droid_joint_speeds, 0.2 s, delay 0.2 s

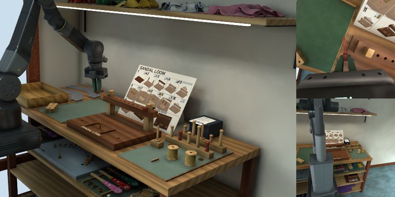R joints -7 33 92 0 48 -19, 549 -1 155, 11 1 -99, 45 -89 3, 13. Torso joints 480. Base. Camera -520 -1515 626, 66 70 -26, 73 -68 5

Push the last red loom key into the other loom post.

[0.23, -0.12, 0.24, 0.02, -0.19, 0.52, 1.00, 0.000, 0.000, 0.000, 0.00]
